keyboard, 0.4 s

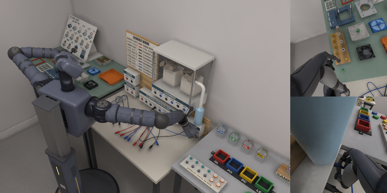R 345 1299 1250, 15 92 37, 68 18 -71, 0, tips 17 37 105, 18 58 107, 7 45 63, -10 44 55, -22 42 51. L -543 1076 1655, 52 85 -10, 74 -50 -44, 72, tips 15 12 123, 16 -106 124, 6 -44 74, -10 -40 66, -21 -39 60. Base. Camera 2133, 1 61 79, 100 -1 0

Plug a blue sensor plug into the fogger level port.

R> a5 f1 s9 e1 thumb -5 -25 17 index -6 25 18 L> x1 B 0 0 0.1
